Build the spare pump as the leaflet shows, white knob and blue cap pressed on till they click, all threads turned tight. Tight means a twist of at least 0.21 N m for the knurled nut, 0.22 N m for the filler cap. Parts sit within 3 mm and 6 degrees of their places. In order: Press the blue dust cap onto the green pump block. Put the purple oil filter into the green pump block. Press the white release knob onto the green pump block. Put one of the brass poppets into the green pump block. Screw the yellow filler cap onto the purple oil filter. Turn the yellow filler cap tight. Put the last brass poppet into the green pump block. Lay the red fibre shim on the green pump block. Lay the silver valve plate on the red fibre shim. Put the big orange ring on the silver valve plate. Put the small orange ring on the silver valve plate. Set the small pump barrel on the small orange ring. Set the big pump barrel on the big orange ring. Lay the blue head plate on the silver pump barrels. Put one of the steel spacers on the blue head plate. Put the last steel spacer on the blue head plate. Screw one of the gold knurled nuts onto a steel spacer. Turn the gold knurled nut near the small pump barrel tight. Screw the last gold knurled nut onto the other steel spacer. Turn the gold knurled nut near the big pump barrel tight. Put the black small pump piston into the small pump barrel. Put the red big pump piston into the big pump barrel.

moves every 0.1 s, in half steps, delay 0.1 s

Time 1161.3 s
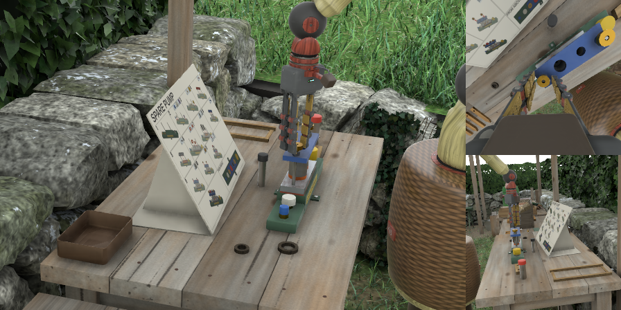C522 R545655664500600500561500579039e623516671

R503498503500392500500
R503498503500392500500
R502496501500392500500
R502496501500392500500
R502498501500392500500
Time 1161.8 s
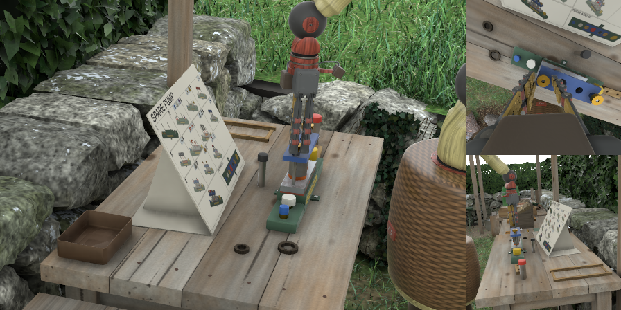C522 R545655664500600500465500594039e623516671

R502498501500392500500
R502498501500392500500
R503496503502392501500
R503496503502392501500
R502496501500392500500
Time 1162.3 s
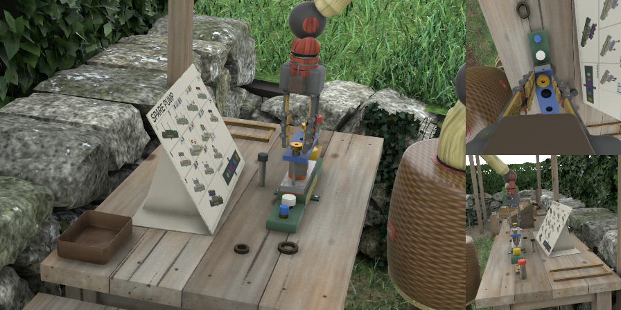C522 R545655664500600500402500519039e623516671

R500498503501416498500
R500498503500458500500
hold
hold
R503496503500502500481
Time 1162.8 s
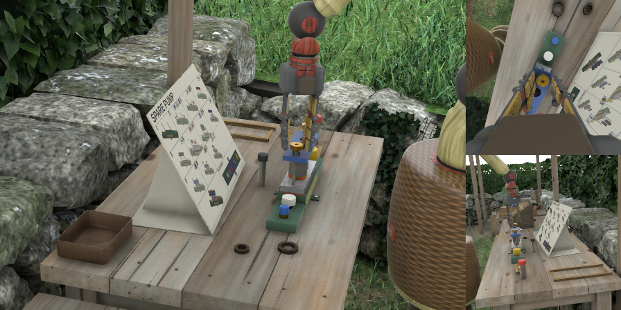C522 R545655664500600500402500481039e623516671

hold
R502498501
Re491494498
hold
hold
hold
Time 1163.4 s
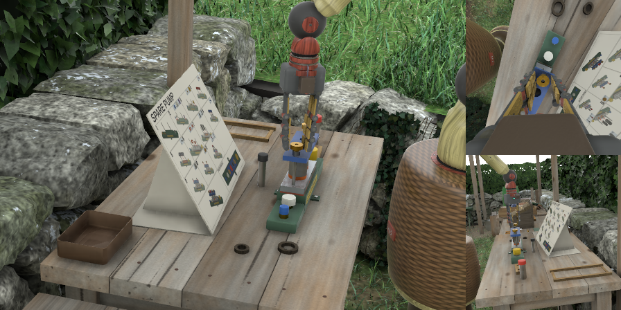C522 R545655664500600500402500481029e622516671

hold
hold
hold
R502496501500524500500
R502496501500566500500
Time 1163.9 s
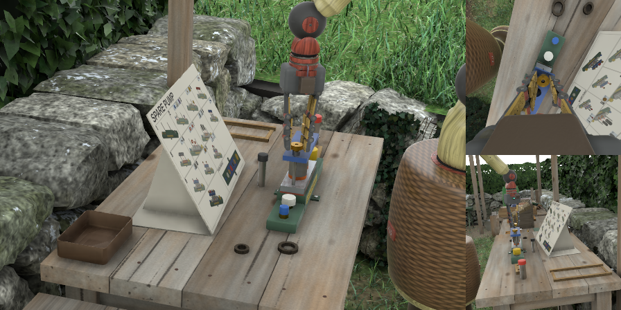C522 R545655664500600500401500483028e622516671

R502496501500598500500
R502496501500608500500
R502496501499608502500
R502496501499608502500
R502496501499608502500
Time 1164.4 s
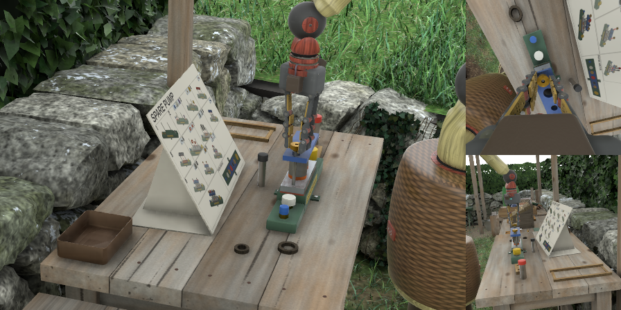C522 R545655664500600500426500568028e622516671

R502496501499608502500
R502496501499608502500
R502496501499608502500
R502496501499608502500
R500496500499608502500
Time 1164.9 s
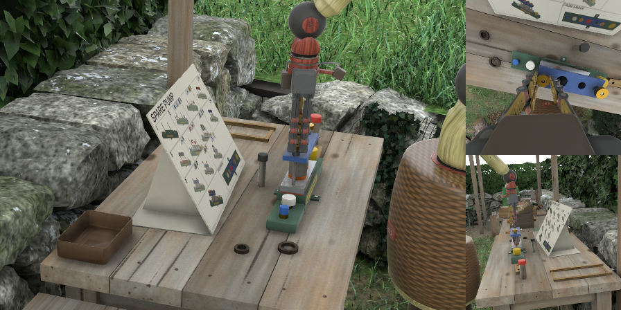C522 R545655664500600500519500598028e623516671

R500496500499608502500
R499496502499610502500
R499496502499610502500
R499496502499608502500
R499496502499608502500
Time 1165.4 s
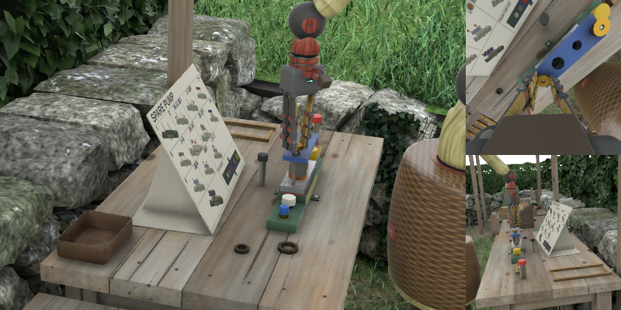C522 R545655664501600500593499536028e622516671

R500496503500608503500
R500496503500608503500
R500496503500608503500
R500494503500608503500
R500494503500608503500
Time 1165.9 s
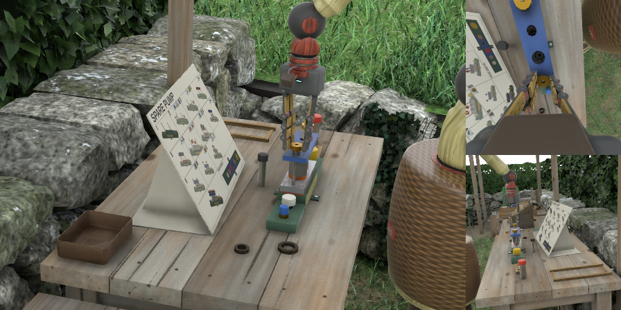C522 R545655664501600500580499440028e622516671

R500494503500584503500
R500494503500542503500
hold
hold
R500494503502500501511
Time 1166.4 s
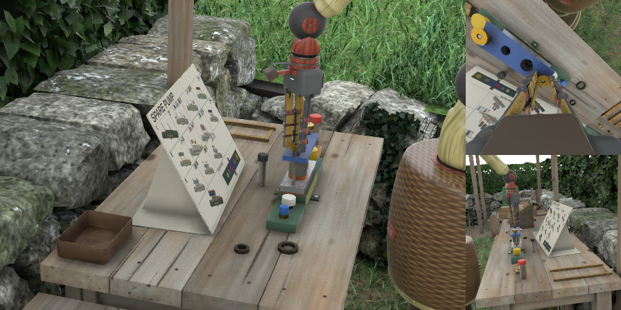C522 R545655664500600499542499409028e623516671

hold
hold
hold
R503498503
hold
